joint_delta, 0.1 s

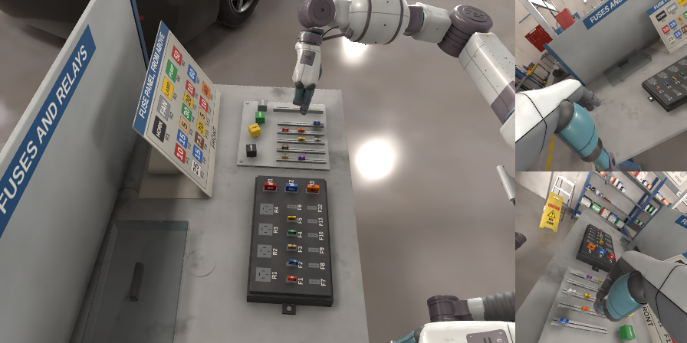R joints 133 84 -86 96 130 -80 -63, 631 -491 98, 3 10 -99, 26 96 11, 0, tips 22 48 153, 25 68 155, 9 56 78. L joints 151 70 -67 136 -84 101 -114, 501 247 288, 0 0 -100, -100 0 0, 119, tips 22 14 152, 30 -130 154, 6 -130 154. Torso joints 279. Camera 740 411 905, 1 -63 -77, -100 -4 1

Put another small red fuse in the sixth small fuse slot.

R473508494484498506462500t502508498i501491497m500500500 L500500500500500500499500
